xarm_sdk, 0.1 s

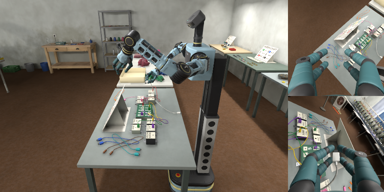R 429 -170 328, 61 65 -45, 74 -27 61, 5, tips 19 -11 131, 19 10 131, -19 14 132, -19 -15 132. L 575 361 593, 39 -40 -83, -71 -70 0, 40, tips 19 28 131, 19 -28 131, -19 -28 131, -19 28 131. Base. Camera 388 1355 888, 5 -90 -43, -100 -4 -2
right.set_servo_cartesian([428.6, -170.3, 328.5, 126.1, -40.6, 111.7])
right.set_gripper_position(38)
right.move_thumb(18.6, -10.8, 131.1)
right.move_index(18.6, 10.4, 131.2)
right.move_middle(-18.6, 14.5, 132.2)
right.move_ring(-18.6, -14.9, 132.3)
left.set_servo_cartesian([574.6, 361.3, 593.1, 179.9, -33.8, -45.2])
left.set_gripper_position(306)
left.move_thumb(18.6, 28.3, 131.3)
left.move_index(18.6, -28.1, 131.4)
left.move_middle(-18.6, -27.9, 131.0)
left.move_ring(-18.6, 27.9, 130.8)
base.move(0.0, 0.0, 0.0)

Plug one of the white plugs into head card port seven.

right.set_servo_cartesian([437.3, -162.9, 292.9, 138.4, -26.4, 97.5])
right.set_gripper_position(35)
right.move_thumb(18.6, -10.8, 131.4)
right.move_index(18.6, 10.6, 131.3)
right.move_middle(-18.6, -24.5, 107.2)
right.move_ring(-18.6, 23.7, 107.8)
left.move_middle(-18.6, -27.8, 131.4)
left.move_ring(-18.6, 27.6, 131.0)
